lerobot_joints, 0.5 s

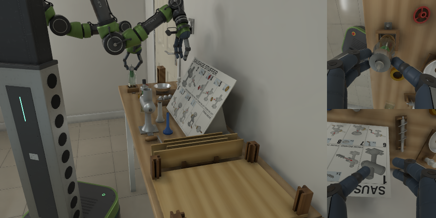R joints 58 8 115 -43 -110 -117, 241 -604 279, 0 0 -100, 77 63 0, 37, tips 0 -28 145, 12 26 147, -12 26 147. L joints -51 31 61 9 -62 162, 449 -253 151, -7 16 -99, 38 -91 -17, 34, tips 0 26 146, 12 -25 147, -12 -25 147. Torso joints 834. Base. Camera -1006 -848 545, 89 24 -40, 26 -97 -1
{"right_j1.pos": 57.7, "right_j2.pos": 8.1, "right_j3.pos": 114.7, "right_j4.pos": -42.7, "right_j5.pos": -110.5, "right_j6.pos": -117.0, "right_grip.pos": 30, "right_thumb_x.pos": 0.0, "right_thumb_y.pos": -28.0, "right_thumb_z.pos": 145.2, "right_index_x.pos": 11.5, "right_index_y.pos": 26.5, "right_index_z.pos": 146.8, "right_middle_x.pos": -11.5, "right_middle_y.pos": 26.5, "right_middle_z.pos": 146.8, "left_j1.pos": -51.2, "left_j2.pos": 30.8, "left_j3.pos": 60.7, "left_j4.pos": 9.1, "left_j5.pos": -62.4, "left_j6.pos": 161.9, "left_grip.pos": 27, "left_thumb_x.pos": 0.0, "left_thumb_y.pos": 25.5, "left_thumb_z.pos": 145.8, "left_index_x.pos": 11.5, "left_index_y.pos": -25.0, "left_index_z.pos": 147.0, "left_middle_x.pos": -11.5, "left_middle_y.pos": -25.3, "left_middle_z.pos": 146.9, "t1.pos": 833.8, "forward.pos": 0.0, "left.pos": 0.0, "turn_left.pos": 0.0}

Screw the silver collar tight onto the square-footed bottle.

{"right_j1.pos": 57.7, "right_j2.pos": 8.1, "right_j3.pos": 114.7, "right_j4.pos": -42.7, "right_j5.pos": -110.5, "right_j6.pos": -117.0, "right_grip.pos": 30, "right_thumb_x.pos": 0.0, "right_thumb_y.pos": -27.6, "right_thumb_z.pos": 145.5, "right_index_x.pos": 11.5, "right_index_y.pos": 27.2, "right_index_z.pos": 146.8, "right_middle_x.pos": -11.5, "right_middle_y.pos": 27.2, "right_middle_z.pos": 146.8, "left_j1.pos": -49.4, "left_j2.pos": 35.2, "left_j3.pos": 53.4, "left_j4.pos": 29.2, "left_j5.pos": -81.5, "left_j6.pos": 101.9, "left_grip.pos": 12, "left_thumb_x.pos": 0.0, "left_thumb_y.pos": 12.4, "left_thumb_z.pos": 141.0, "left_index_x.pos": 11.5, "left_index_y.pos": -13.5, "left_index_z.pos": 143.5, "left_middle_x.pos": -11.5, "left_middle_y.pos": -13.7, "left_middle_z.pos": 143.5, "t1.pos": 833.8, "forward.pos": 0.0, "left.pos": 0.0, "turn_left.pos": 0.0}
